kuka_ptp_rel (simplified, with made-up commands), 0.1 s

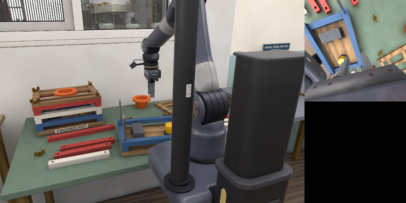R joints -7 25 95 -1 60 106, 461 47 199, 0 -1 -100, 99 -15 0, 38. Torso joints 499. Base. Camera -546 417 549, 88 -33 -34, -35 -94 0

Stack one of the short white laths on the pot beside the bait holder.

PTP_REL {A1 4.03, A2 -0.99, A3 0.77, A4 0.07, A5 0.14, A6 -4.48}
